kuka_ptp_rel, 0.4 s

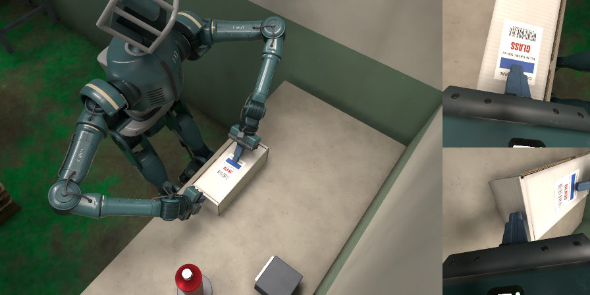R joints 86 66 -108 108 -61 46 -156, 412 -195 896, 3 64 -77, 3 77 64, 0. L joints 100 32 -120 107 -72 32 -32, 424 6 922, 2 -57 -82, -100 4 -5, 0. Torso joints 406. Base. Camera 809 -556 2077, -34 42 -84, 80 60 -2

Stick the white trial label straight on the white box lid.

R: PTP_REL {A1 0.06, A2 0.03, A3 -0.02, A4 0.13, A5 -0.10, A6 -0.03, A7 0.14}
L: PTP_REL {A1 0.04, A2 -5.05, A3 0.26, A4 -1.75, A5 -1.50, A6 -1.20, A7 4.65}
L: GRIP(0.4)
